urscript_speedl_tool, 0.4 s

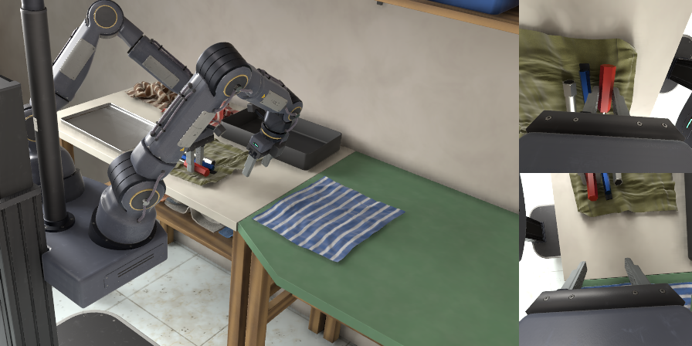R 45 820 1510, -27 94 22, 63 0 77, 71. L -133 895 1630, 0 100 0, -63 0 -78, 24. Base. Camera 919, 3 49 87, 100 -7 0

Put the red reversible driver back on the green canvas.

speedl(in_tool([0.000, 0.000, 0.000, 0.00, 0.00, 0.00]), a=5) # right
rq_move(91) # right
speedl(in_tool([-0.001, -0.001, 0.023, 0.00, 0.00, 0.02]), a=5) # left
rq_move(255) # left
set_base([0.000, 0.000, 0.000])
